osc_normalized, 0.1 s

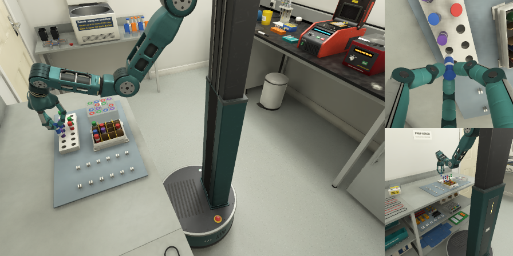R 602 -14 128, 1 0 -100, -77 64 -1, 13, tips 0 -14 152, 14 8 152, -12 7 152. Base. Camera 238 793 705, -19 -73 -65, -97 25 0

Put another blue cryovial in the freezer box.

[-0.074, -0.022, 0.023, -0.004, 0.002, -0.040, 0.99, 0.000, 0.000, 0.000, 0.000, 0.000, 0.000, 0.000, 0.000, 0.000, 0.000, 0.000, 0.000]
